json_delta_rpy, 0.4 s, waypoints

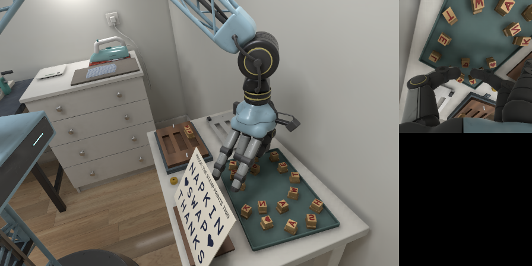R 726 92 54, -3 -2 -100, -75 -66 3, 19, tips 0 -22 158, 30 125 157, 0 20 160, -30 124 157. Base. Camera 583 -401 502, 1 82 -57, 99 -9 -12

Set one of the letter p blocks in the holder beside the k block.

{"arm": {"position": {"x": 0.9, "y": -2.9, "z": -26.0}, "rotation": {"roll": -0.6, "pitch": -0.1, "yaw": 0.8}, "thumb": {"thumb_x": 0.0, "thumb_y": -0.5, "thumb_z": 0.1}, "index": {"index_x": 0.0, "index_y": 0.3, "index_z": 0.2}, "middle": {"middle_x": 0.0, "middle_y": 0.1, "middle_z": -0.1}, "ring": {"ring_x": 0.0, "ring_y": 0.1, "ring_z": -0.1}}, "base": {"forward": -0.1, "left": 0.0, "turn_left": 0.0}}
